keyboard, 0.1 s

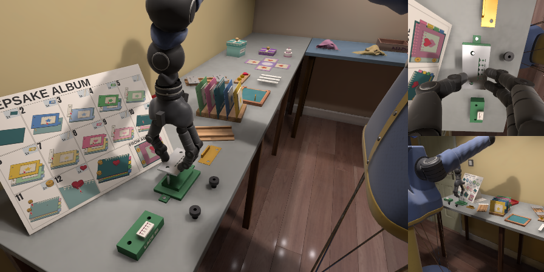R -73 410 537, 1 100 0, 91 -1 -42, 35, tips 0 -29 176, 15 28 177, -15 28 177. Base. Camera 509, 1 54 84, 100 -1 0

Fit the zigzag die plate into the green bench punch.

> f2 w1 x15
